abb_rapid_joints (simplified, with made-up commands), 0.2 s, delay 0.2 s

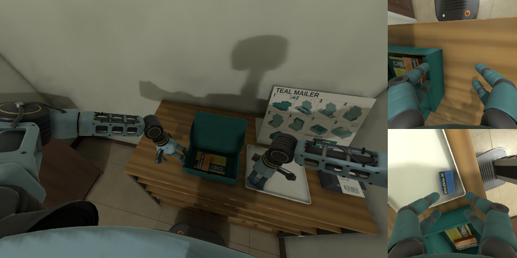R joints 84 49 -115 112 74 -64 -89, 396 -185 950, 0 1 -100, -92 40 0, 44, tips 19 -30 131, 19 30 131, -19 30 131, -19 -30 131. L joints 74 55 -109 107 82 -49 -40, 406 173 926, 0 -28 -96, 1 96 -28, 79, tips 19 48 131, 19 -48 131, -19 -48 131, -19 48 131. Torso joints 853. Base. Camera 125 17 1546, 59 14 -79, 23 -97 0
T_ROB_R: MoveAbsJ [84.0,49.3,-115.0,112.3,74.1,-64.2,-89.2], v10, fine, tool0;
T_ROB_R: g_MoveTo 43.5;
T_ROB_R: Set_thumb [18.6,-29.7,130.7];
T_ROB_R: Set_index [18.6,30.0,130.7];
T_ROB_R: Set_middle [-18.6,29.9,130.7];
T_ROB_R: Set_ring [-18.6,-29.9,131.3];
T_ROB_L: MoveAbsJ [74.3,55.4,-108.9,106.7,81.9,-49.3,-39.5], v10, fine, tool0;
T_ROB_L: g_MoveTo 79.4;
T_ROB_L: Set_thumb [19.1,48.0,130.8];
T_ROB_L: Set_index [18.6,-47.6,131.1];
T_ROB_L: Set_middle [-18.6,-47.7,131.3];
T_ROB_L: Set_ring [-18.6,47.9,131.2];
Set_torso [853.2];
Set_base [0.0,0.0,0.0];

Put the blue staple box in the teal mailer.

T_ROB_R: MoveAbsJ [83.4,51.2,-116.0,110.2,74.1,-62.5,-98.9], v50, fine, tool0;
T_ROB_R: g_MoveTo 43.8;
T_ROB_R: Set_thumb [18.6,-29.8,130.7];
T_ROB_R: Set_index [18.6,29.8,130.8];
T_ROB_R: Set_middle [-18.6,29.7,130.7];
T_ROB_R: Set_ring [-18.6,-29.7,130.5];
T_ROB_L: MoveAbsJ [74.3,54.6,-109.3,106.3,80.9,-49.9,-38.5], v20, fine, tool0;
T_ROB_L: g_MoveTo 64.2;
T_ROB_L: Set_thumb [19.1,48.4,130.7];
T_ROB_L: Set_index [18.6,-42.2,132.2];
T_ROB_L: Set_middle [-18.6,-43.4,131.3];
T_ROB_L: Set_ring [-18.6,47.6,130.7];
Set_base [-0.1,-0.1,0.0];
